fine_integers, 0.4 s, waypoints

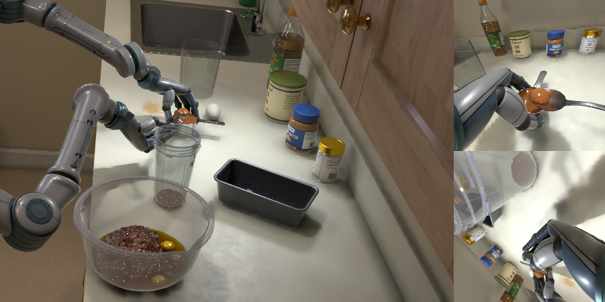R 633 127 101, 90 42 7, 13 -11 -99, 0, tips 15 41 122, 22 52 120, 4 50 123, -12 55 117, -27 63 107. L 694 300 35, 32 -41 -85, -85 -53 -7, 59, tips 16 -9 123, 22 -84 123, 4 -83 123, -13 -75 119, -28 -75 107. Camera 393 -1357 916, 22 84 -49, 98 -17 14
63316,12735,10101,-14041,7486,-10256,0,1486,4117,12175,2196,5232,12039,367,5048,12296,-1178,5458,11709,-2680,6299,10723,69408,29969,3475,24714,-14046,7364,5910,1629,-940,12300,2185,-8398,12297,393,-8302,12316,-1286,-7515,11935,-2775,-7523,10746

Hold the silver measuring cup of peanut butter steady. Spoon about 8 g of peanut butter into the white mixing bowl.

63339,12740,10097,-14025,7491,-10249,59,1951,7812,9773,1944,3458,11236,661,2774,10714,-1178,5444,11703,-2686,6301,10722,69448,29961,3392,24726,-14059,7377,4427,1528,-1943,12100,2122,-7107,12284,409,-8008,12216,-1252,-7328,11881,-2786,-7526,10746
